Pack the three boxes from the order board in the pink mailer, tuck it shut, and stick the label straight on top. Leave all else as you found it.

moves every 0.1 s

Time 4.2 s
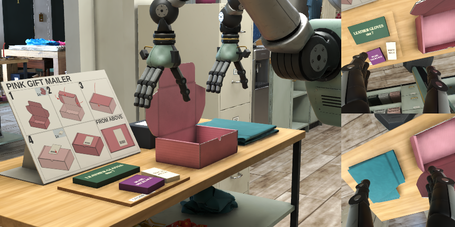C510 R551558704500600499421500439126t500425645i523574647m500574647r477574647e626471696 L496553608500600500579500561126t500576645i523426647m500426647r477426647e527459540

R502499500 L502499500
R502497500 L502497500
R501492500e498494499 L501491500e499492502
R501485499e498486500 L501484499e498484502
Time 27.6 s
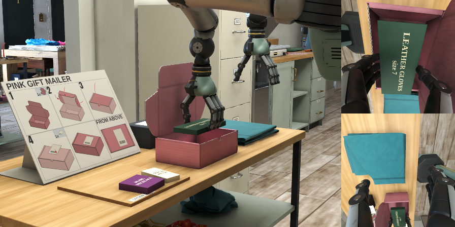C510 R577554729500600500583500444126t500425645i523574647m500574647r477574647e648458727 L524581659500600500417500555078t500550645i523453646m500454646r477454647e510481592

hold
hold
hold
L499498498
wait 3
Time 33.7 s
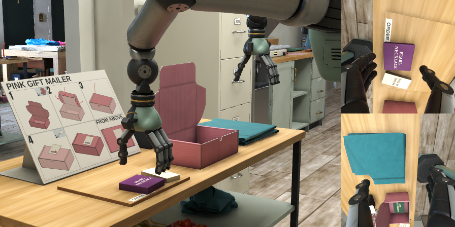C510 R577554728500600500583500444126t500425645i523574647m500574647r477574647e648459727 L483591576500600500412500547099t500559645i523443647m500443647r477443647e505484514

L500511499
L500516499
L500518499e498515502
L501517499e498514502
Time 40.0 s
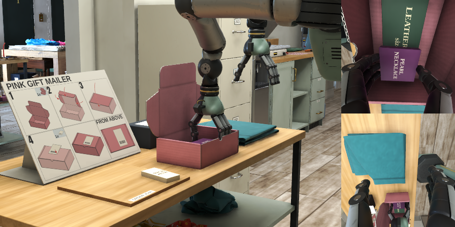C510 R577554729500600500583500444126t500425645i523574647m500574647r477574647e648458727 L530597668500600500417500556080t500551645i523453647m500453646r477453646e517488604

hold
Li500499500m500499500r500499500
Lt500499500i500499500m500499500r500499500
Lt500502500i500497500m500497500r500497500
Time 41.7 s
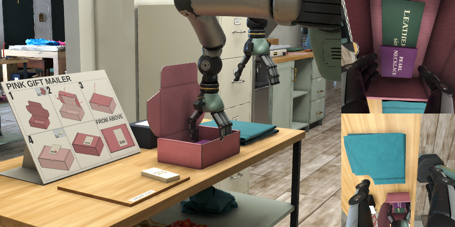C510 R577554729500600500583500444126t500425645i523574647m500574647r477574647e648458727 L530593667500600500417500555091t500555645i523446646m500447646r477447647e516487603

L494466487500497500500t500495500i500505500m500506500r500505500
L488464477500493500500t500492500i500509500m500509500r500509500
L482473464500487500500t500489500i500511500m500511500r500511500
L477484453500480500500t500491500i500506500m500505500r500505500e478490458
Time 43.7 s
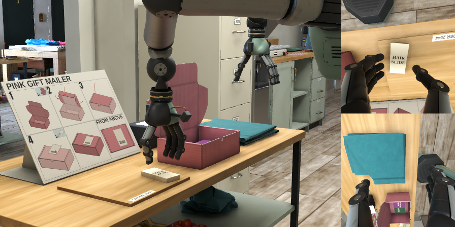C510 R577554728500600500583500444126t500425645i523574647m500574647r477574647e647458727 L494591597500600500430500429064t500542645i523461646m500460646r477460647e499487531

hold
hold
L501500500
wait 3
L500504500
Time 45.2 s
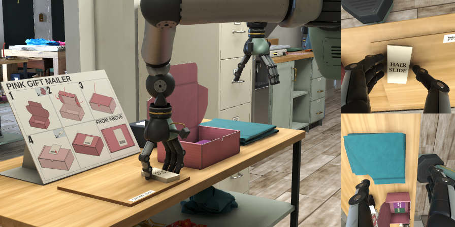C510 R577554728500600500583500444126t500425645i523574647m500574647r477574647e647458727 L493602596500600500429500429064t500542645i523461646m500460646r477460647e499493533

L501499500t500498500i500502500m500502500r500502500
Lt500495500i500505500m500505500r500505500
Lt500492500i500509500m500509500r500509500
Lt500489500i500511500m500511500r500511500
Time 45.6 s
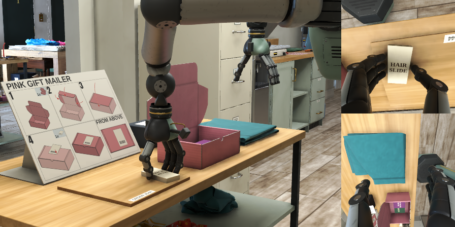C510 R577554728500600500583500444126t500425645i523574647m500574647r477574647e647458727 L493602597500600500429500429054t500537645i523466646m500466647r477466647e499493533

Li500506500m500506500r500506500
Lt500494499
Lt500487497i500506499m500506499r500506499
Lt500479494i500510498m500510498r500510498
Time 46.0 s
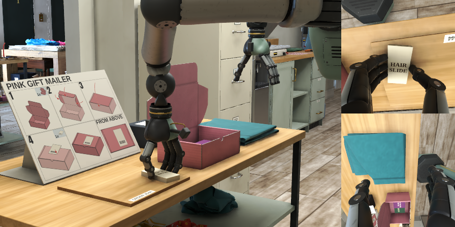C510 R577554728500600500583500444126t500425645i523574647m500574647r477574647e647458727 L493602597500600500429500429046t500533645i523470646m500470647r477470647e499493533

Lt500479494i500511498m500511498r500511498
Lt500478494i500513497m500513497r500513497
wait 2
L501491500
L501481501500499501500
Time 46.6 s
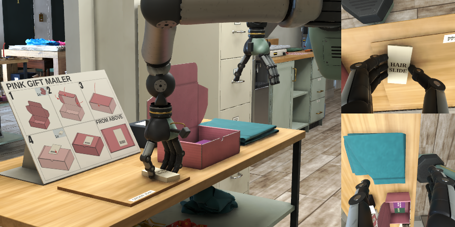C510 R577554728500600500583500444126t500425645i523574647m500574647r477574647e647458727 L493601597500600500429500429044t500532645i523470646m500470647r477470647e499492533

L501471506500496501500e500483505
L502465512500494500500e499480509
L505463522499492500500e498484519
L509468531499490500500e498480530
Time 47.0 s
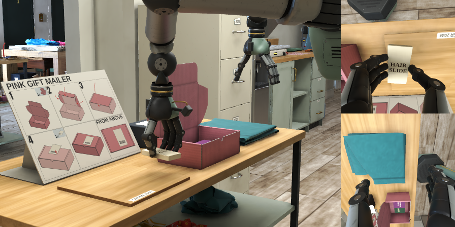C510 R577554728500600500583500444126t500425645i523574647m500574647r477574647e647458727 L494587603499600500435500424044t500532645i523470646m500470646r477470647e499485536

L514477538500492499500e499480539
L519485542500495500500e500487544
L524492545500497500500e501496548
L527497547500498500500e504501551
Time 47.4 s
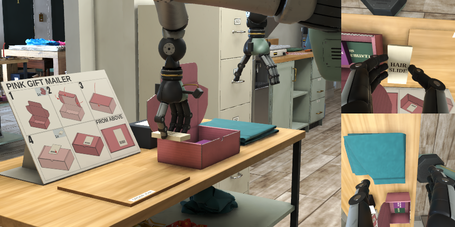C510 R577554728500600500583500444126t500425645i523574647m500574647r477574647e648458727 L500580619499600500442499418044t500532645i523470646m500470646r477470647e499479554

L527499547e508496552
L525499544500499500500e512493550
L522500538e512496542
L520502531501499500500e511502534
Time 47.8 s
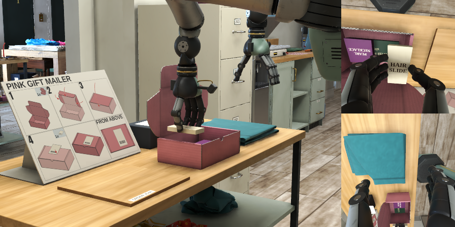C510 R577554729500600500583500444126t500425645i523574647m500574647r477574647e648458727 L513579642499600499444499417044t500532645i523470646m500470646r477470647e503477576

L514503521
L509503513
L505501506
hold
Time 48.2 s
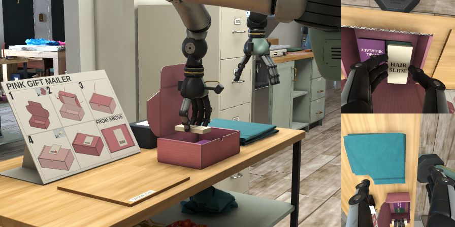C510 R577554729500600500583500444126t500425645i523574647m500574647r477574647e648458727 L517581650499600500445500417044t500532645i523470646m500470646r477470647e506478583

hold
hold
hold
L500500498
L500500497
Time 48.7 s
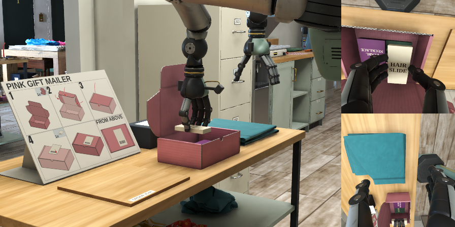C510 R577554729500600500583500444126t500425645i523574647m500574647r477574647e648458727 L517581649499600500445500417044t500532645i523470646m500470646r477470647e506478583

hold
hold
hold
L501507498
L502516498
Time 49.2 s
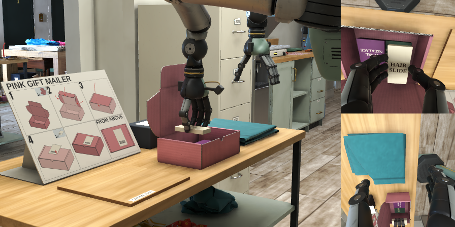C510 R577554729500600500583500444126t500425645i523574647m500574647r477574647e648458727 L517582649499600500445500417044t500532645i523470646m500470646r477470647e505479583

L502522498500501500500
L502524499
L502524498
L502520498
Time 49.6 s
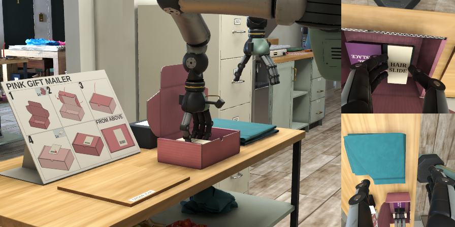C510 R577554729500600500583500444126t500425645i523574647m500574647r477574647e648458727 L518593649499600500444499417044t500532645i523470646m500470646r477470647e505486585

L502514499
L501510499500501500500t500484496i500510498m500510498r500510498
Lt500495499i500503499m500503499r500503499
L500500498t500501500i500499500m500499500r500499500
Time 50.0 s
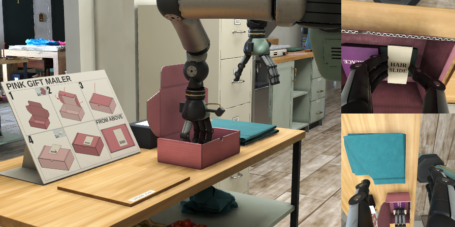C510 R577554729500600500583500444126t500425645i523574647m500574647r477574647e648458727 L518598649499600500443499418045t500532645i523470646m500470647r477470647e506489586

hold
Li500499500m500499500r500499500
Lt500500499i500499500m500499500r500499500
Lt500502500i500497500m500497500r500497500
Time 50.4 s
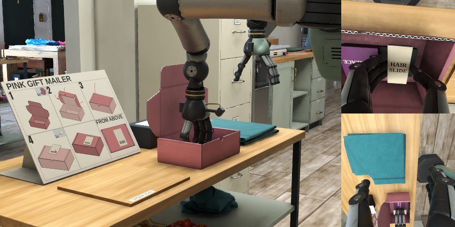C510 R577554729500600500583500444126t500425645i523574647m500574647r477574647e648458727 L518598649499600500443499418049t500534645i523468646m500468647r477468647e506489586

Lt500503500i500496500m500496500r500496500
Lt500503500i500497500m500497500r500497500
Lt500502500
hold
hold
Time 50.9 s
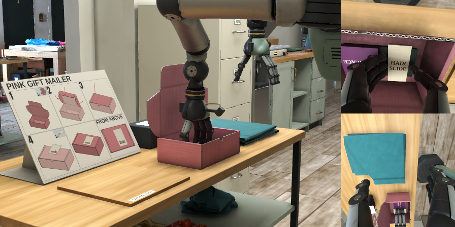C510 R577554729500600500583500444126t500425645i523574647m500574647r477574647e648458727 L518598649499600500443499418054t500537645i523465646m500465647r477465647e506489586

R492497494499500501500t500503500i500497500m500497500r500497500 L500488498e500491499
R482494489497500502500t500507500i500493500m500493500r500493500 L500475497501501500500t500499500i500501500m500502500r500502500e499482495
R473490484495500504500t500510500i500490500m500490500r500490500 L497463495502505500500t500495500i500505500m500505500r500505500
R467488480494501505500t500511500i500490500m500490500r500490500 L495457491502510500500t500492500i500508500m500509500r500509500
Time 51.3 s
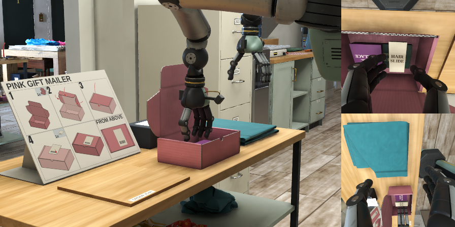C510 R568552724496600494583500444114t500433646i523565647m500565647r477565647e643458727 L517586648499600502439501421050t500535645i523467646m500468647r477468647e505482582

R466489480494501505500t500509500i500490500m500490500r500490500 L492456486504518501500t500489500i500511500m500511500r500511500
R469490482494500504500t500507500i500490500m500490500r500490500 L489458483505524501500t500498500i500501500m500501500r500501500
R474491485495500503500t500506499i500489499m500489499r500489499 L485464481506529501500t500491498i500504499m500504499r500504499e495475461
R479492487496500503500t500506499i500489499m500489499r500489499 L483469481507533501500t500499500i500502500m500502500r500502500e496479458
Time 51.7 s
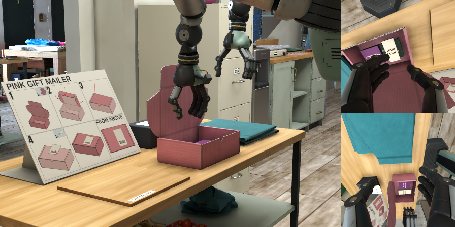C510 R555548716491599486583500444093t500441645i523552647m500552647r477552647e635457725 L511568641500599511413506451036t500527644i523473646m500474646r477474646e502470567

R482493488496500503500t500507499i500489500m500489500r500489500 L482472479508535502500t500496500i500504500m500505500r500505500e497485454
R482494489497501503500t500508499i500489500m500489500r500489500 L482472479508535502500t500497501i500504500e500487456
R482494490497501503500t500509500i500489500m500489500r500489500 L482472480508535501500t500494499m500503499r500503499
R482494489496500503500t500509500i500488500m500488500r500488500 L481472481508535501500t500500501i500500501m500501500r500501500
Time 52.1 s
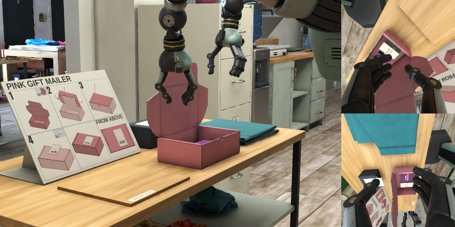C510 R546545712487597481582500443072t500450645i523539646m500539646r477539646e631457724 L503556632507597522400507503027t500523644i523477646m500478646r477478646e502463547

R482496489496500503500t500510500i500488500m500488500r500488500 L479475485507533502500t500499500i500500501m500501500r500501500
R482498489497500503500t500510500i500488500m500488500r500488500 L476479492506530502500t500492498i500504499m500504499r500504499
R481503489496500503500t500510500i500488500m500488500r500488500 L472486501506526501500t500500501i500501499m500500501r500500501
R480505490496501503500t500510500i500495500m500495500r500495500 L470491509505521501500t500501501i500501500e500496515
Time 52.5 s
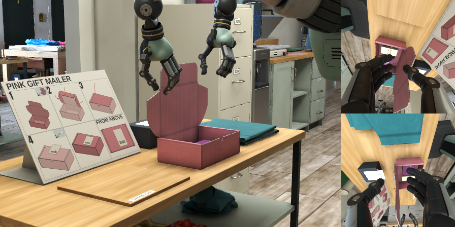C510 R538546707483595475582500443048t500460645i523526646m500526647r477526647e626459724 L492548630516595528410502544024t500521644i523479646m500480646r477480646e503462539

R483506491497501503500t500511500i500495500m500495500r500495500 L473495511503516501500i500499501m500498501r500498501e500495522
R487505493498500503500t500512500 L480497510502511501500e500497521
R494502495t500512500 L490498505t500501500
R500499497499500501500t500506498i500496499m500496499r500496499 L498498501501501500500
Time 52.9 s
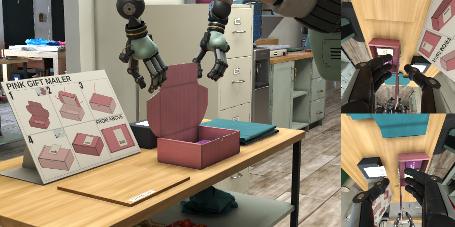C510 R532548704481594473582500443034t500471645i523523646m500523646r477523646e622462723 L484547634519594528417500556027t500523645i523478647m500478647r477478647e504460546

Rt500501500i500499500m500499500r500499500
R501499499500500500500t500502500
Rt500505499i500499500m500499500r500499500
R501500500t500514496i500494498m500493498r500493498
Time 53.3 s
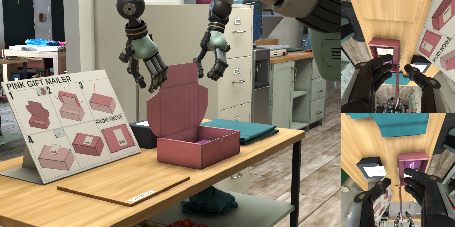C510 R532547704480594472582500443027t500476644i523521646m500521646r477521646e622462723 L484547634519594529417500556027t500523645i523478647m500478647r477478647e503460545

Rt500501500i500501500m500501500r500501500
Rt500498502 L502500500
Rt500495502
hold
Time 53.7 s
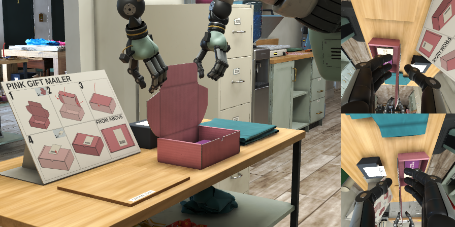C510 R533547704480594472582500443027t500477645i523522646m500522646r477522646e622462723 L484547634519594528417500556028t500523645i523478647m500478647r477478647e503460546

hold
R500505498t500503500i500497500m500497500r500497500 L502505502t500499500i500501500m500501500r500501500
R499512496i500499500m500499500r500499500e492503498 L503510505499501500500t500495499i500503499m500503499r500503499
R498517494499500499500t500501500 L503515507t500498500i500502500m500502500r500502500
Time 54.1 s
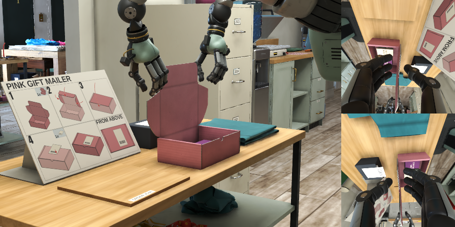C510 R532551703481594472582500443024t500479645i523520646m500520646r477520646e621463723 L485550636520594527418500557024t500522645i523479647m500480647r477480647e503461547

R497519494t500503500i500497500m500497500r500497500 L503517507t500497499r500502499
R497519494t500504500i500496500m500496500r500496500 L504518507t500495498i500503499m500503499r500503499
R497517494 L504516506t500497500i500503500m500503500r500503500
R498513494t500504500i500496500m500496500r500496500 L505513503t500497501i500505500m500505500r500504501
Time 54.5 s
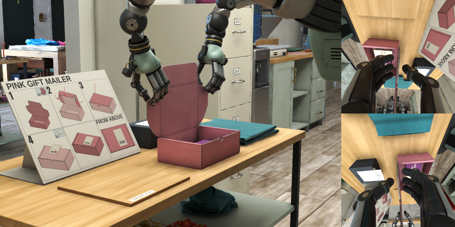C510 R530560701482594471582499443017t500482645i523517646m500517646r477517646e618467723 L486559638520594527418501557018t500518644i523482646m500482646r477483646e502465551

R499510495t500501500i500499500m500499500r500499500 L504509502500500499500t500498501
Rt500505499i500498500m500498500r500498500 L502504501t500499500i500501500m500501500r500501500
Rt500501500 Lt500493498i500503499m500503499r500504499
Rt500503499 Lt500499500i500501500m500501500r500502500
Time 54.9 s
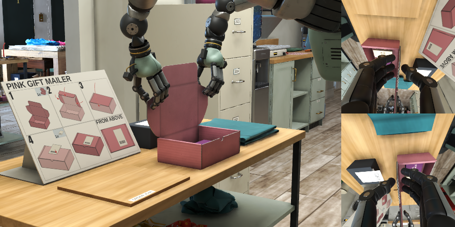C510 R530561700481594472582499443013t500485644i523515646m500515646r477515646e616468723 L486561639520594527418502557012t500515644i523485646m500486646r477486646e501467552

Rt500500501 Lt500497499i500502499m500502499r500503499
Rt500503500i500497500m500497500r500497500 Lt500501501i500500501m500500501r500501500
Rt500503501i500496501m500496501r500496501 Lt500497501i500504500m500504500r500504500
Rt500504500
Rt500504500i500495500m500495500r500495500 Lt500496500i500505500m500505500r500504500
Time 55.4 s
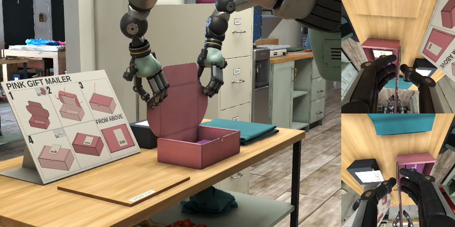C510 R530561700481594472582499443007t500487645i523512647m500512647r477512647e617468723 L486560639520594527418501557007t500513645i523488646m500488646r477489647e501467552

Rt500505500i500494500m500494500r500494500 Lt500495500i500505500m500505500r500505500
Rt500505500i500494499m500494499r500494499 Lt500495500m500505500r500505500
Rt500502500i500495500m500495500r500495500 Lt500499500i500505500m500505500r500505500
Rt500503498i500499499m500498499r500498499 Lt500497498i500501499m500501499r500501499
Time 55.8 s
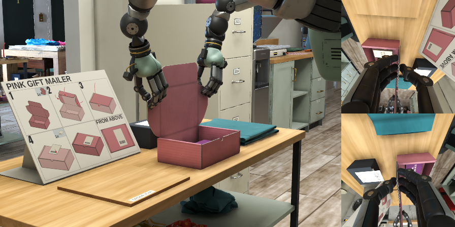C510 R530561700481594472582499443000t500490646i523507647m500507647r477507647e617468723 L486560639520594527418501557000t500511646i523493647m500493647r477493647e501467552

Rt500508496i500497498m500497498r500497498 Lt500493496i500502498m500502498r500502498
Rt500511494i500496497m500496497r500496497 Lt500489495i500503498m500503498r500503498
Lt500489495i500504498m500504498r500504498
Rt500511495i500495498m500495498r500494498 Lt500490496r500505498
Rt500510496m500494498 Li500505498m500505498
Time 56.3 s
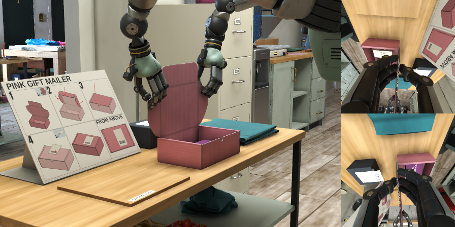C510 R530561700481594472582499443000t500491644i523507646m500507646r477508647e616468723 L486560639520594527418502557000t500509644i523492646m500493646r477493646e501467552

hold
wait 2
R503499498500507500500 L504499498500493501500
R506499495500515500500 L507499497500485501500
R508499493501521500500 L510498496501480500500
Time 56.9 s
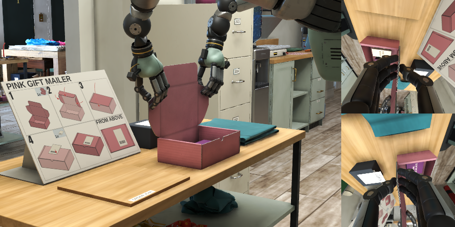C510 R531561699479594474575499434000t500491645i523507646m500507647r477508647e619469725 L487561639517594529412501547000t500509644i523493646m500493646r477493646e501468549

R508499491501524500500 L512498496501476500500
R507499490500526500500 L512499496500473500500e500502489
R505499489500528501500 L512499498500472500500i500502499r500507497
R505499489500528501500e500500500 L513499500500472500500
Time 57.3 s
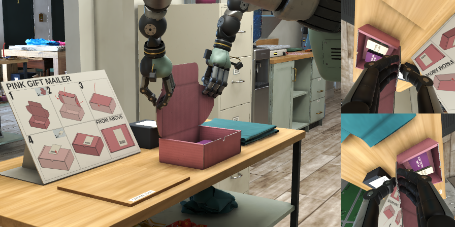C510 R534561696470594485544499410000t500491645i523506646m500507647r477508647e624471727 L491560637504594533401501510000t500509645i523494645m500493646r477492647e501469542

R504499488500527500500e493497497 L513499501501473500500
R502499487500528500500 L513499502501473500500
R501499486500528500500 L513499503500472500500
R500499487500527500500i500497499m500495498r500493497 L513499504500472500500
